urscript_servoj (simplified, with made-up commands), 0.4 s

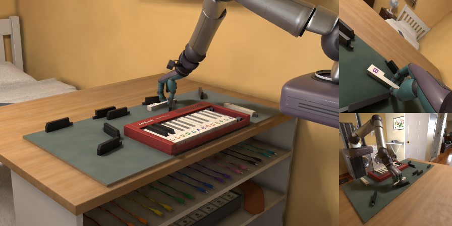R joints -24 68 -38 83 -75 -26 99, 688 14 28, 0 0 -100, 100 5 0, 7, tips 15 36 125, 24 58 126, 6 58 126, -10 40 60, -21 40 54. Torso joints 728. Base. Camera -355 1107 496, 65 -69 -32, -72 -69 3
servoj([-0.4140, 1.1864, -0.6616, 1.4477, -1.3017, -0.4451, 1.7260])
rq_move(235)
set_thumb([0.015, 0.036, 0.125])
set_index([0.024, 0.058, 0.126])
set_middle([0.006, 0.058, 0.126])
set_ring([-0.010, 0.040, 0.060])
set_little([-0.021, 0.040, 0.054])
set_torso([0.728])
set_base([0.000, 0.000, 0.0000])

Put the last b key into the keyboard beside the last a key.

servoj([-0.4378, 1.0576, -0.7115, 1.5245, -1.4345, -0.5226, 1.7523])
rq_move(255)
set_thumb([0.016, 0.050, 0.120])
set_index([0.023, 0.052, 0.124])
set_middle([0.006, 0.051, 0.123])
set_ring([-0.010, 0.040, 0.057])
set_little([-0.021, 0.041, 0.052])
set_base([0.000, 0.000, -0.0001])
